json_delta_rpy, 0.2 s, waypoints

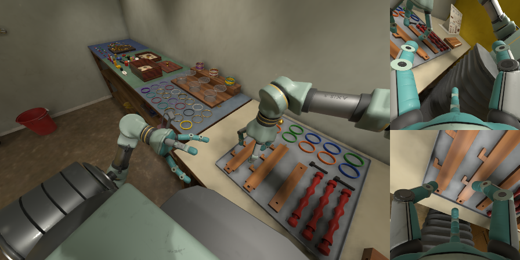R 475 46 119, 0 0 -100, -26 -97 0, 74, tips 0 -45 147, 39 22 147, -39 22 147. L 287 178 197, 15 -98 -10, -38 -15 91, 142, tips 0 82 147, 71 -41 147, -71 -41 147. Base. Head 34 46. Camera 92 47 556, 58 39 -72, 56 -83 0

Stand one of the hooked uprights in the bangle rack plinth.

{"right": {"position": {"x": 18.8, "y": -0.1, "z": -16.3}, "thumb": {"thumb_x": 0.0, "thumb_y": -0.4, "thumb_z": 0.2}, "index": {"index_x": 0.1, "index_y": -0.4, "index_z": 0.1}, "middle": {"middle_x": -0.1, "middle_y": -0.4, "middle_z": 0.1}}, "left": {"position": {"x": 0.0, "y": 0.4, "z": -0.1}}}
